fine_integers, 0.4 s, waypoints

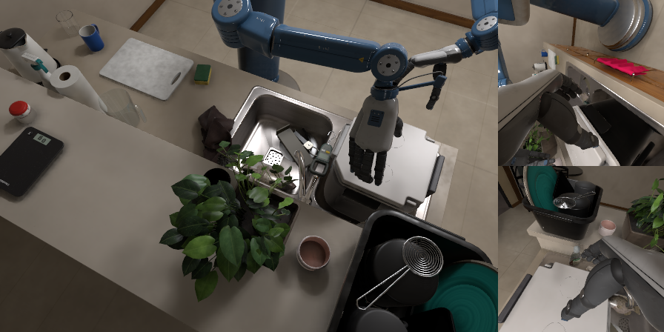R 1008 -16 457, 21 37 -90, 64 -75 -16, 136, tips 21 -16 175, 30 148 177, 6 149 178, -18 150 173, -39 147 146. L 798 238 365, 49 -46 -74, 82 53 21, 119, tips 21 4 177, 30 -137 178, 5 -137 178, -18 -137 173, -39 -136 151. Camera 1258 -505 1242, -41 12 -91, 32 95 -2
100761,-1608,45692,-26527,-9277,-4810,13630,2136,-1586,17504,2972,14798,17705,554,14935,17830,-1814,15000,17284,-3938,14690,14590,79794,23841,36511,12374,20685,-2017,11947,2142,416,17666,3008,-13667,17842,536,-13655,17799,-1809,-13735,17308,-3925,-13644,15132

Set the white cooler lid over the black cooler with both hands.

91883,-5742,48012,-27047,-7913,-4830,13572,2156,-1601,17548,2975,14825,17697,555,14930,17836,-1825,14950,17286,-3946,14648,14624,76389,24900,40334,12402,20717,-2085,12844,2139,842,17666,3012,-14079,17842,535,-14057,17797,-1811,-14137,17308,-3970,-14106,14940
